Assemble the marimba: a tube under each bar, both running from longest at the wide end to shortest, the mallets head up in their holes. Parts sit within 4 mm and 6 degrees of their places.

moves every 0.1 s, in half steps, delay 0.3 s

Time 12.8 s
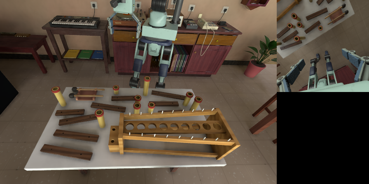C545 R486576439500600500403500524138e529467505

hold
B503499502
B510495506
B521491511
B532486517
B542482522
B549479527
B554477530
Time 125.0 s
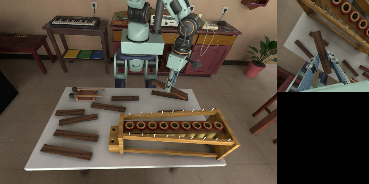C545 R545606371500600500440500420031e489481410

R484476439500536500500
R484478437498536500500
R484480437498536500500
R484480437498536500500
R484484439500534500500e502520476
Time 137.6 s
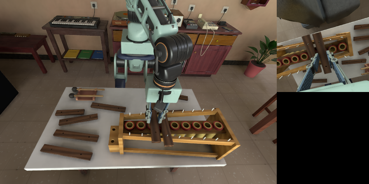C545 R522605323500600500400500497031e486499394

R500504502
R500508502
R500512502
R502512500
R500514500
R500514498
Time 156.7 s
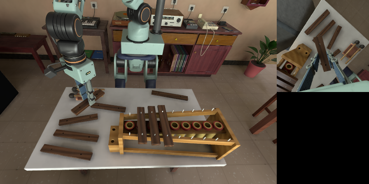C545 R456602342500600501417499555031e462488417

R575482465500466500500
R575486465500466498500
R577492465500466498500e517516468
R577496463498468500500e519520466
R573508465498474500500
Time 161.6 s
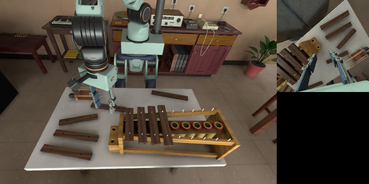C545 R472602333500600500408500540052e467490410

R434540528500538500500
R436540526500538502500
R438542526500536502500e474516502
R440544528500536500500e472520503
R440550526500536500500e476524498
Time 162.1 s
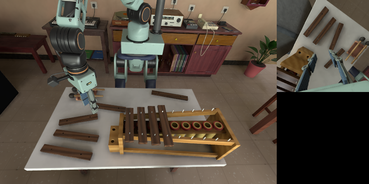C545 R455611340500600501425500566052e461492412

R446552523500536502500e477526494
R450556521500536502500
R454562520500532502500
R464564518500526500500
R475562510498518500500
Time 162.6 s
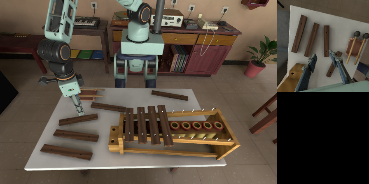C545 R438625347500600501455499589052e454498412

R484548506498510502500
R494532503
R500518500
R500508500500500500500
hold
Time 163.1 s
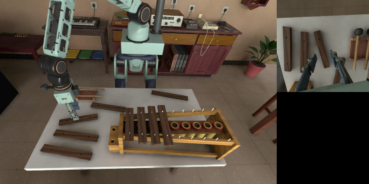C545 R429641351500600501476499597052e449507408

hold
hold
R502510498
R502522498498500500500
R502532498
R500534500
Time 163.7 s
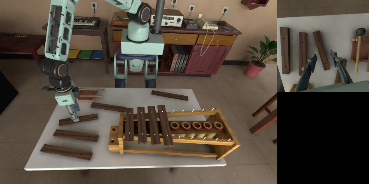C545 R428643351500600501476499597052e449509407

R500528498
R500520500500500500471
R500510500
hold
hold
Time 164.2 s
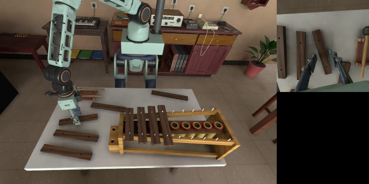C545 R429651350500600500476500597052e448514404

hold
R500488502
R500472502
R500446500
R502424500e509450529
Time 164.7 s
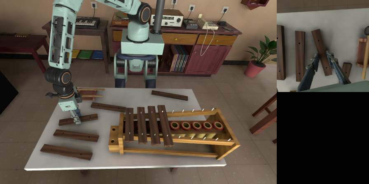C545 R429652350500600500476500597031e448515404

R516410496500498500500e515442533
R533410493500494500500
R553416487500486500500
R569426481502478500500
R580438480502470498500
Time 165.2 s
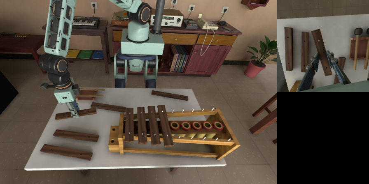C545 R430636350500600500475500597031e451504410

R588448478502466498500
R592454477500464500500
R594458477500464500500e532478501
R594462477500464498500
R596466477500464498500
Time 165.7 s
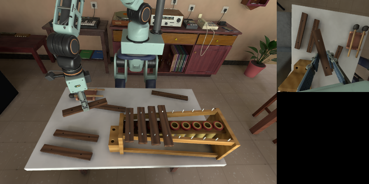C545 R447618347500600500457500590031e461491413

R596468477500466500500
R598470477502466500500
R598472477502464498500
R600474476500464498500e527502483
R600474474500464500500e526504481
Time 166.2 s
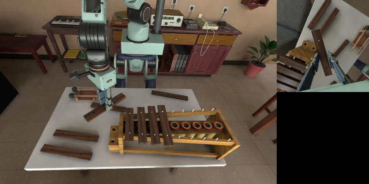C545 R472608341500600499430500571031e471486412

R598476477500464500500e530508477
R600478474500464498500e532510477
R598482477500466500500e534512475
R600484476500466500500e535516471
R604486476498464498500e539520468
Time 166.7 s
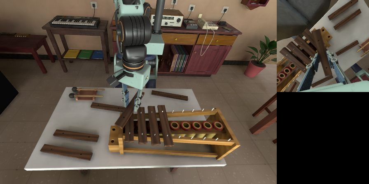C545 R502599334500600500408500540031e480487407

R602490476498466498500e541526466
R598496477500470500500
R586510478500478500500
R569522483500488500500
R543534490498494498500
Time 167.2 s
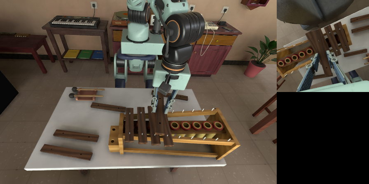C545 R530595328500600500400500509031e490492399

R520538494
R504532498
R500520500
R500510502
hold
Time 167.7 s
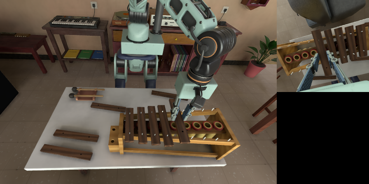C545 R546602324500600500400500497031e499499391

hold
hold
R500504500
R502508502
R502512502
R500514500
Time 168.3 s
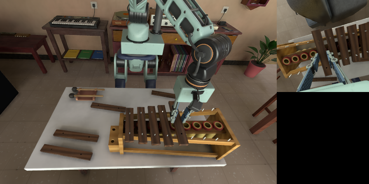C545 R546605324500600499400500497031e499500391

R498518500
R498518500
R500516500500498500500
R500512500
R500506500
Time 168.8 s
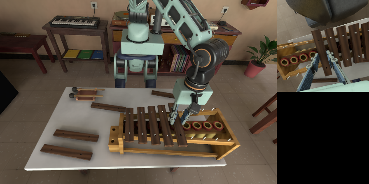C545 R546608324500600500400500497031e499502390

hold
hold
R500500500
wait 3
R500500500500500500510
R500500500500500500505
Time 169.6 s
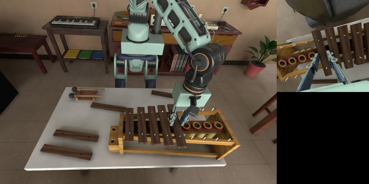C545 R546611324500600499400500496031e500503389

hold
hold
R500496500
R502488500
R502472500500500500516
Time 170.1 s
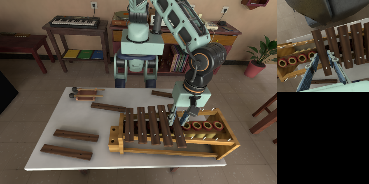C545 R546611324500600500400500496036e500503389

R498448502
R487438509500496500500
R468442521500490500500
R447460533502482500500
R432482541502474500500
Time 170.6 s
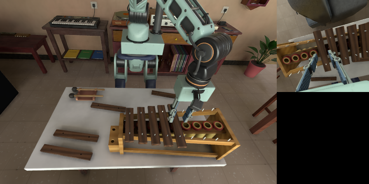C545 R545602324500600499400500496051e499500391

R422498546502468500500e442470540
R422510548502466500500e441476538
R422518550502464502500e445480537
R426522547502464502500
R426524545502464500500
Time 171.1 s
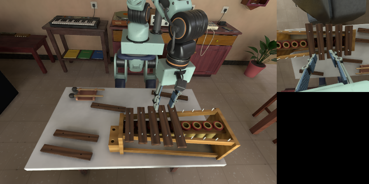C545 R529596335500600499404500474052e488489402

R426526545502464500500
R426530545502466500500
R428532545500466500500
R426534545500464500500
R430532545502464500500e453506529
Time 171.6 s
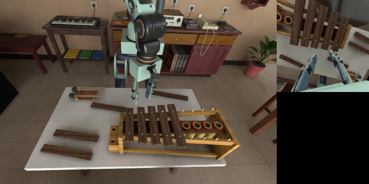C545 R508602347500600500418500443052e475485412

R430538545502464502500e450512527
R430540543500466502500
R434544542500466500500
R434548543502464500500
R438552540502464500500
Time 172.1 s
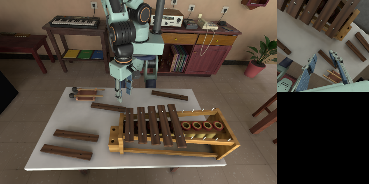C545 R490611358500600500439500421052e462485420

R441560538500464502500
R449564533500466502500
R456568528500472500500
R466568523500480500500e467542489
R479558514500488502500
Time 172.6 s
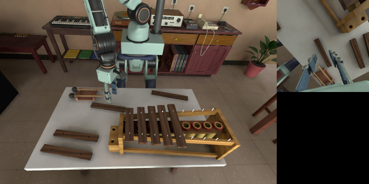C545 R473625369500600500469500405052e450491425

R489546507500494502500
R496530502
R498516500
hold
R500502500
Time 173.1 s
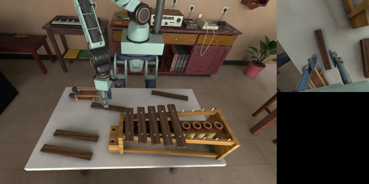C545 R465642374500600500486500401052e443501422

hold
hold
hold
R500508498
R500518496
R500530496
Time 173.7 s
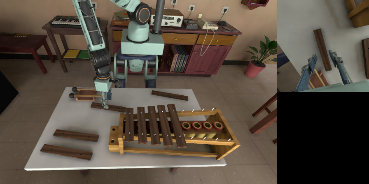C545 R465644374500600500485500401052e443502420

R498532498
R500526500
R500516500498498500470
R500510500
R500506500500500500500
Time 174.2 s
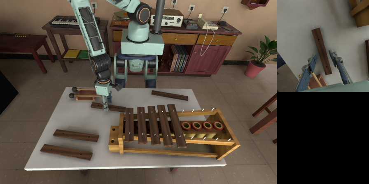C545 R465650373500600500485500401052e443506417

hold
hold
hold
hold
hold
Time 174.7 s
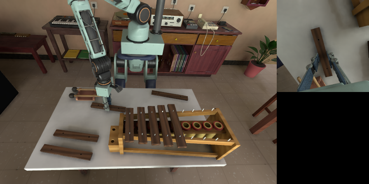C545 R465652373500600500486500401031e443508415

R500486500
R500470500e496482522
R500444500
R500422500500504498500
R500402498500510498500
R502394500500518500500
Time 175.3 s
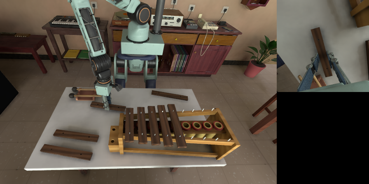C545 R465649373500600500486500401031e443506417

R508394497502528500500e527440554
R517400490502534500500
R538412476500536498500
R563424466500536498500
R580442458502536500500
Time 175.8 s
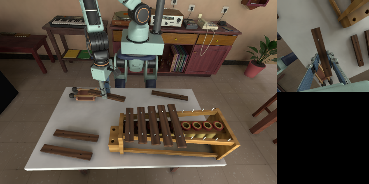C545 R465626373499600499476499403031e448490432

R586458454500536500500
R592470449500538500500e544496456
R594478449500538500500e540504452
R596482449500536498500
R594484449498536498500
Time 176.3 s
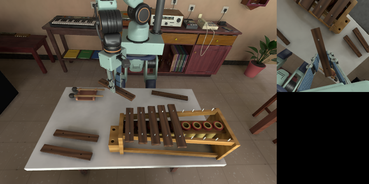C545 R482605364500600500442500418031e462480430

R594484449498536500500
R594484449498536500500
R596484449498536500500
R596486449498538498500
R595488447498538498500e551526449
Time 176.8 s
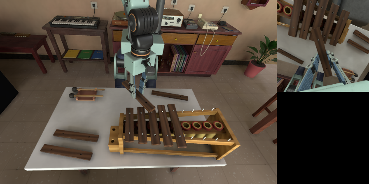C545 R508599351500600500418500443031e474482417

R595490447498536500500e553530449
R592494449498534500500
R596498449498534498500
R586508454498526498500
R574518459498518500500
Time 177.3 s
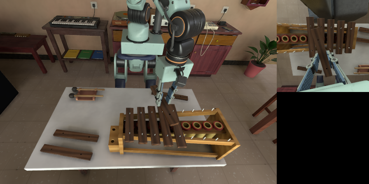C545 R534596337500600500403500474031e489488403

R555530469498512500500
R534536481
R513530493
R504520498
hold
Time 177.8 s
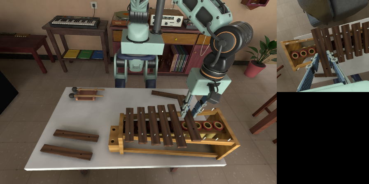C545 R555599325499600501400500496031e506499391

hold
R498500500
hold
R500500500
hold
hold
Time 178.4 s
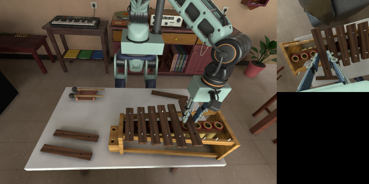C545 R557604324500600500400500497031e507502389

R500502500
R500506500
R500510500
R500512500
R500512500
R500514502
R500514502
R500514500
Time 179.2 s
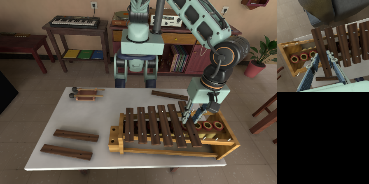C545 R557606324500600500400500497031e507503389

R500514498
R500512500
hold
hold
R500500500
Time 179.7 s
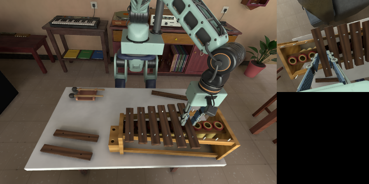C545 R557610324500600500400500497031e508504388

hold
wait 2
R500500500500500500510
R500500500500500500505
hold
hold
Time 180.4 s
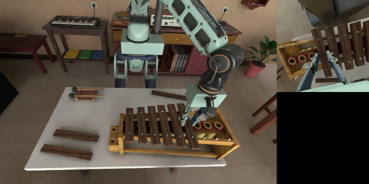C545 R557611324500600500400500497031e508505388

R500496500
R502486500
R500468500500500500516
R496448500
R482436502500498500500
R456440502500492500500
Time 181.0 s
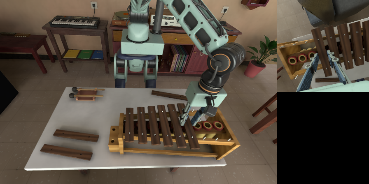C545 R557609324500600500400500497036e508504388

R430458503500486500500
R408478501502478500500
R398494504502470500500e431486517
R392504504502466500500e427492517
R392510504500464500500e433496518
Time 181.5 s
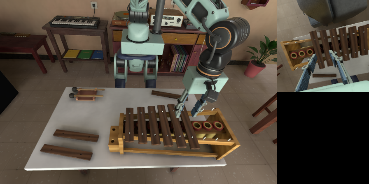C545 R549595325500600499400500491052e502496394

R396516504500464500500e437500516
R396518502500464502500
R396522504502464502500
R396524504502464500500
R396526504500464500500
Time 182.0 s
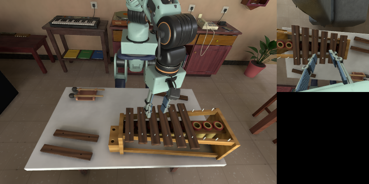C545 R520596325501600499408500460052e483493399

R396526504500464500500e441520514
R398528504500464502500e441526514
R398532504500464502500
R400532504500464500500
R398534504500462500500
